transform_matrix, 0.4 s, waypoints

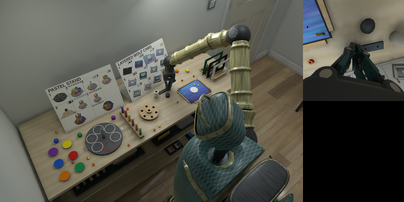R 728 -348 26, -1 0 -100, 54 84 0, 6. Base. Camera -134 490 1257, 51 -41 -76, -62 -79 0
matrix: -0.843 0.538 -0.008 0.728 0.538 0.843 0.001 -0.348 0.007 -0.003 -1.000 0.026; gripper: 0.006
base: 0.000 0.000 0.000

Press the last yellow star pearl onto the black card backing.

matrix: -0.870 0.493 -0.010 0.709 0.493 0.870 0.001 -0.366 0.009 -0.005 -1.000 0.054; gripper: 0.000
